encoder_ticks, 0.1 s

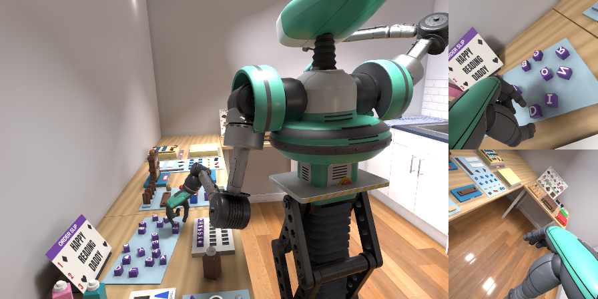R joints -3 125 28 121 105 -63 48, 414 -241 526, 0 0 -100, 100 0 0, 96, tips 15 -12 123, 21 106 124, 4 106 125, -13 107 122, -28 104 102. L joints -13 16 4 109 -20 -91 80, 336 404 63, 0 -1 -100, -15 -99 1, 18, tips 15 -24 124, 15 -70 126, 6 -43 73, -10 -41 64, -22 -39 59. Torso joints 455. Base. Camera -696 509 606, 93 -28 -25, -30 -95 -5
2011,3465,2365,3428,3240,1337,2589,96,15,-12,123,21,106,124,4,106,125,-13,107,122,-28,104,102,1902,2225,2099,3288,1820,1014,2954,18,15,-24,124,15,-70,126,6,-43,73,-10,-41,64,-22,-39,59,455,0,0,2048

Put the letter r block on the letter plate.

2011,3464,2365,3428,3239,1337,2588,96,15,-12,123,21,106,124,4,106,125,-13,107,122,-28,104,102,2021,2241,2104,3160,1830,1029,2947,18,14,-24,124,15,-69,125,6,-44,74,-10,-41,65,-21,-39,59,455,0,0,2048
